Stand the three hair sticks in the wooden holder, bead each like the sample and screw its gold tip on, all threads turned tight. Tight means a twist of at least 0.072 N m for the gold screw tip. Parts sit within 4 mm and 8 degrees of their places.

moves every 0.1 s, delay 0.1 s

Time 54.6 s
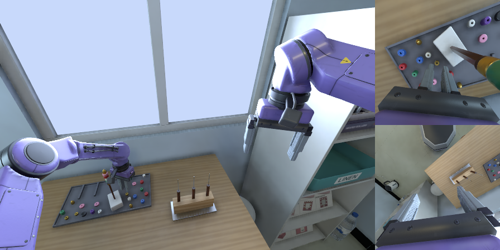C531 R552564323500600500403500524094e597529255 L427663371498600492404500528022e415559309

L501515497499494500500
L500520497499494500500
L500521498
L500517499
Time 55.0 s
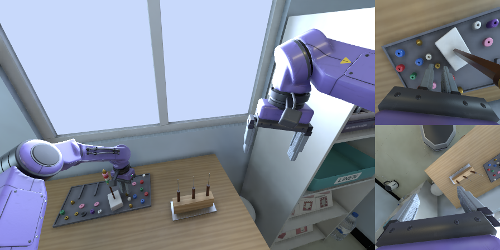C531 R552564323500600500403500524094e597529255 L427668370498600491403500523022e416562310

L500511500
hold
hold
hold
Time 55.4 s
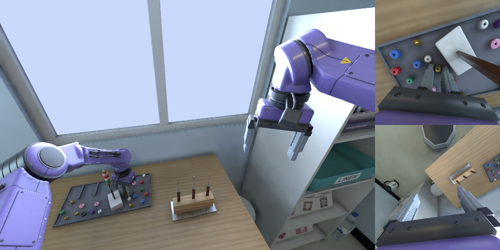C531 R552564323500600500403500524094e597529255 L427671370498600491402500522022e416564311

L500500500500500500478
hold
hold
hold
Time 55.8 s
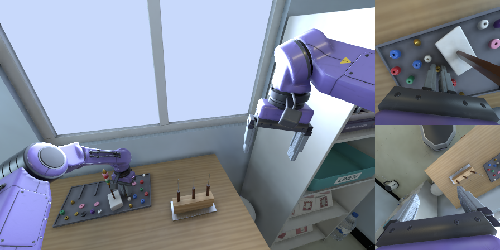C531 R552564323500600500403500524094e597529255 L427671370498600491402500522012e416564311

L500499500
L500494500
L502486499
L509474499
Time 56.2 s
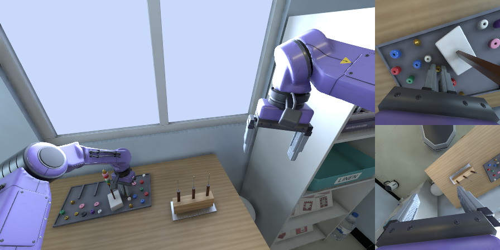C531 R552564323500600500403500524094e597529255 L427670370498600491402500522012e416563310

L519463498e502475493
L536460496e509472494
L551461494e517472496
L561464493e524474498
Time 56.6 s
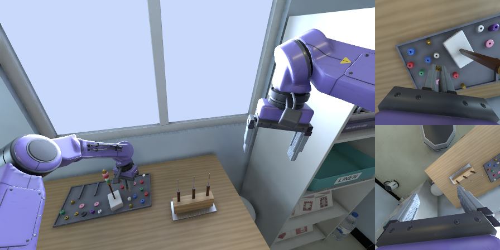C531 R552564323500600500403500524094e597529255 L436658369498600491402500522012e418555309

L565466493e528476499
L566467492e530479499
L566467492
L566467492500500500500
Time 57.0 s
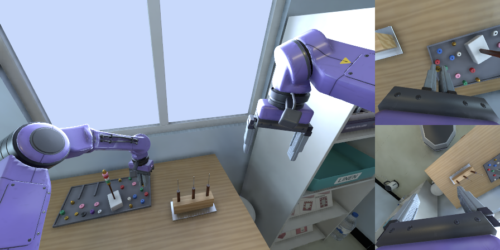C531 R552564323500600500403500524094e597529255 L456648367498600491402500522012e428547308

L566467492
L567467492
L567467492
L566467493e535493497
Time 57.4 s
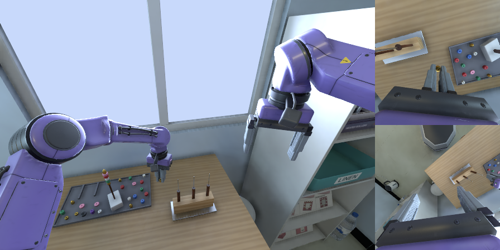C531 R552564323500600500403500524094e597529255 L477637365497600491402499522012e440542307

L566467492
L565467492
L566467492
L566467492
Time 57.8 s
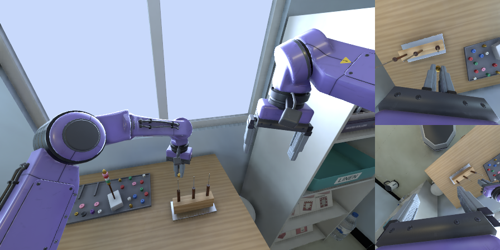C531 R552564323500600500403500524094e597529255 L498627363497600491402499522012e451541306

L566468492
L562470493
L557474493
L543485495
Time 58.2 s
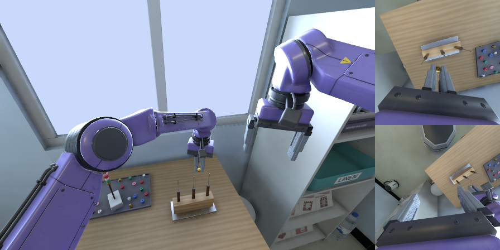C531 R552564323500600500403500524094e597529255 L517617361497600491402499522012e465544304

L528497497
L514503498
hold
hold
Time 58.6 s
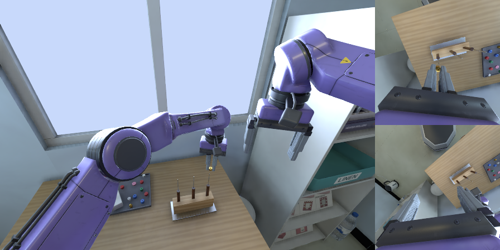C531 R552564323500600500403500524094e597529255 L525616360497600491402499522012e470547304

hold
L500500500
hold
L498503500
L496507499500500499500
L495511498
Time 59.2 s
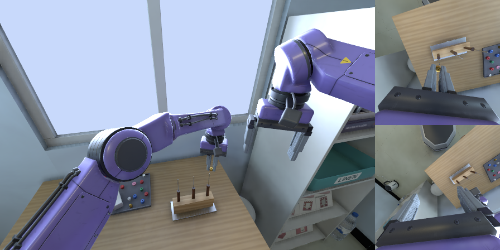C531 R552564323500600500403500524094e597529255 L525617360498600491402500522012e470547304

L496514498
L498514499
L499514499
L500517500
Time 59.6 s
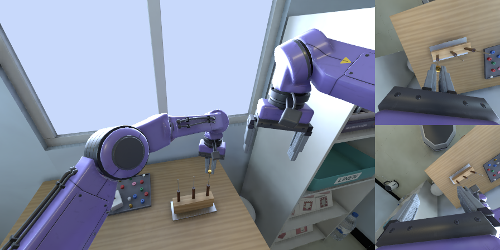C531 R552564323500600500403500524094e597529255 L524621359499600491402501522012e469547304

L500523500e499510505
L500529499e500513507
L500534499
L500533499
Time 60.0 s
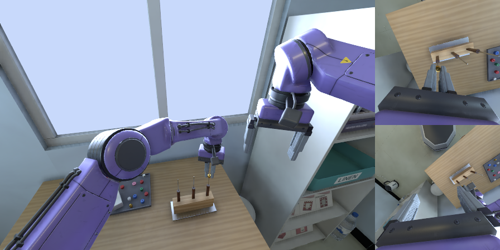C531 R552564323500600500403500524094e597529255 L524628359498600491402500522012e469550306

L501529500
L501521500
L501514500
L500508500
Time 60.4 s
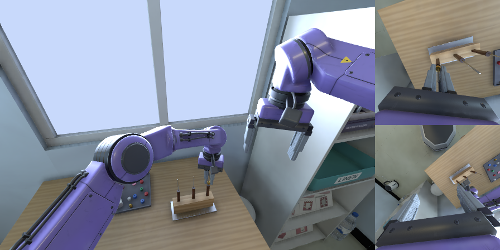C531 R552564323500600500403500524094e597529255 L524637359498600491402500522012e470554307

hold
hold
hold
hold
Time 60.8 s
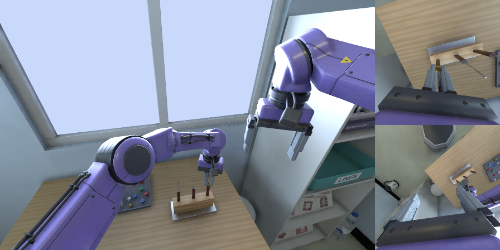C531 R552564323500600500403500524094e597529255 L524638359498600491402500522012e470554307

hold
hold
hold
hold
hold
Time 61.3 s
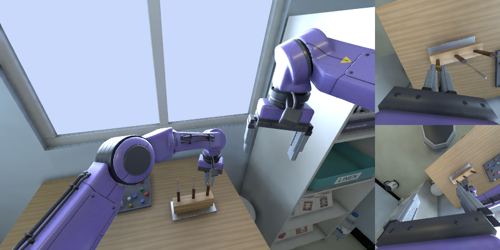C531 R552564323500600500403500524094e597529255 L524638359499600491402500522012e470554307

hold
hold
hold
hold
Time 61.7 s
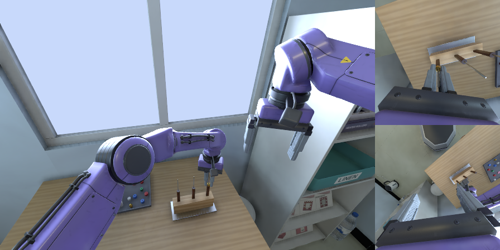C531 R552564323500600500403500524094e597529255 L524638359499600491402500522012e470554307

hold
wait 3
L500500500500500500511
hold
hold
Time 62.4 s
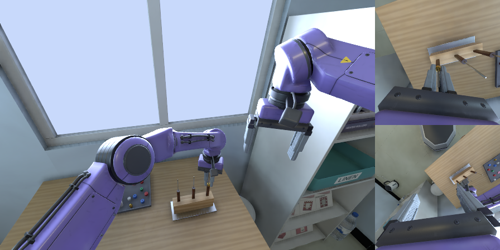C531 R552564323500600500403500524094e597529255 L524638359499600491402500522023e470554307

hold
hold
L500496502
L501491506
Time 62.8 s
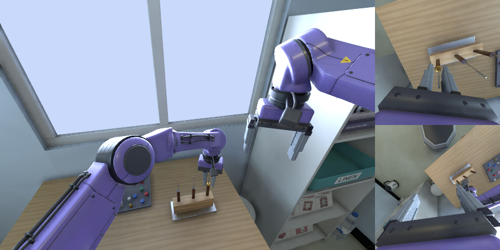C531 R552564323500600500403500524094e597529255 L524638360499600491402500522023e470554307

L503482516
L504474526500499500500
L488470523
L466471511501498500500
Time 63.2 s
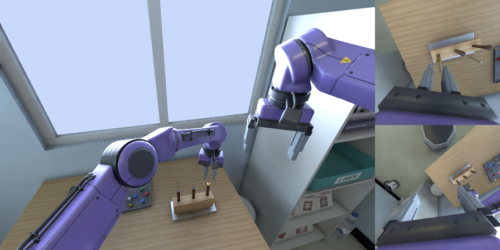C531 R552564323500600500403500524094e597529255 L524632365499600491402501521023e472558308

L445476498501497500500
L432482490501497500500
L427487486501497500500e441454490
L426492486501497500500e440462488
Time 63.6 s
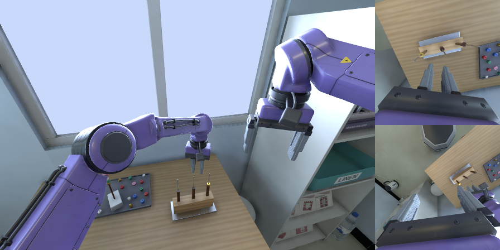C531 R552564323500600500403500524094e597529255 L506625364499600493402500518023e458543306

L427494487501497500500
L427495487500497500500
L426495486500497500500
L425496486500497500500
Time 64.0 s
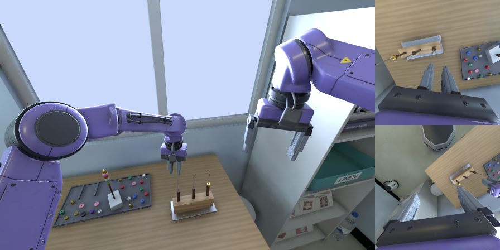C531 R552564323500600500403500524094e597529255 L483623360500600494401501515023e439533301

L425496486500497501500e447486478
L425496487500497501500
L426496487501497501500
L425496487
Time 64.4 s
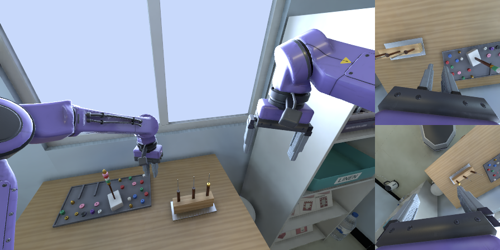C531 R552564323500600500403500524094e597529255 L459622356500600495401500512023e423530293

L425496487501497501500
L425496487500497501500e454503470
L425496487500497501500
L425496487500497501500
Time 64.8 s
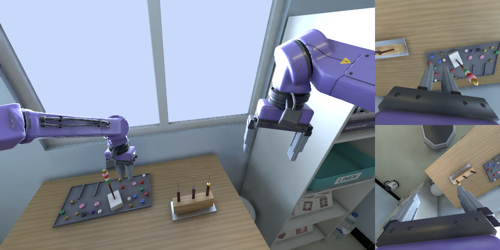C531 R552564323500600500403500524094e597529255 L436620352500600496400500509023e408529284

L425496487500497500500
L425496487500497500500
L425497487500497501500e492492476
L424498487501497501500e510482484
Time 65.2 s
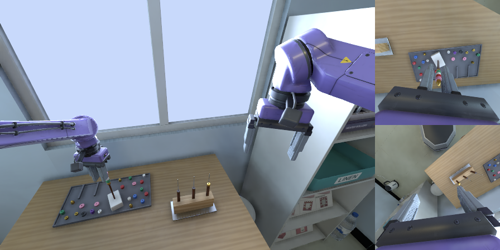C531 R552564323500600500403500524094e597529255 L413619348501600496400501506023e398531274

L424502487501497502500e517480491
L425507488501496501500e509490496
L429519488501496501500e502500504
L434531489501496501500e500507513
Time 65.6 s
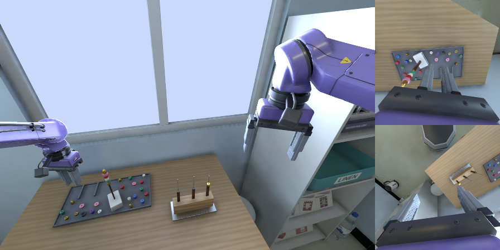C531 R552564323500600500403499524094e596529255 L390621344501600497400501502023e401527272

L444545491501496501500e502512523
L455556493501496501500e503518531
L469564495501496501500e499525533
L479569496502496501500e493531530
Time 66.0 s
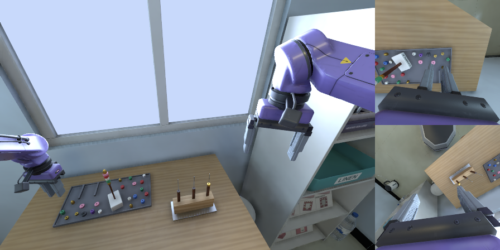C531 R552564323500600500403500524094e597529255 L374637341501600498400501498023e401532281

L489570497e489535526
L494567498502497501500e488536523
L499555499
L500540500
